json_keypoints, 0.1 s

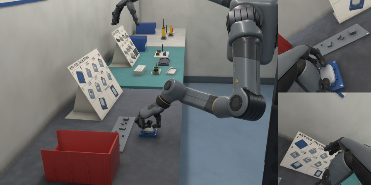R 604 46 1255, 0 0 -100, 100 0 0, 96, tips 17 -13 122, 29 106 124, 6 107 125, -18 107 121. L 419 229 830, 4 -9 -100, -89 -45 1, 16, tips 18 -23 108, 26 -67 109, 6 -44 75, -13 -40 67. Camera -67 1370 1446, 39 -85 -34, -91 -41 -2
{"right": {"points": [604.5, 45.9, 1374.7, 546.5, 45.9, 1254.7, 662.5, 45.9, 1254.6], "thumb": [16.8, -12.7, 121.9], "index": [29.1, 105.9, 123.5], "middle": [5.6, 107.0, 124.6], "ring": [-18.0, 106.8, 121.1]}, "left": {"points": [414.7, 240.1, 949.0, 402.9, 220.8, 829.7, 435.2, 237.2, 829.4], "thumb": [17.7, -22.7, 107.6], "index": [25.8, -67.3, 108.6], "middle": [5.6, -43.6, 75.4], "ring": [-13.1, -40.1, 67.2]}}

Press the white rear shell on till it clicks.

{"right": {"points": [604.5, 46.0, 1374.6, 546.5, 46.0, 1254.7, 662.5, 46.0, 1254.6]}, "left": {"points": [414.7, 240.1, 948.9, 408.2, 223.5, 829.6, 429.9, 234.5, 829.4], "thumb": [17.8, -28.7, 105.7], "index": [25.4, -62.0, 106.1], "middle": [5.6, -43.6, 73.4], "ring": [-13.1, -40.1, 65.2]}}
